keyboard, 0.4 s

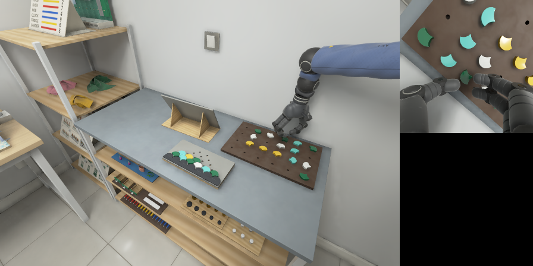R 416 578 714, -4 100 -1, -98 -4 -17, 23, tips 0 -24 159, 15 22 160, -15 22 160. Camera 629, 0 62 78, 100 0 0

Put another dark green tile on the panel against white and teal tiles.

> d2 f23 w1 x1
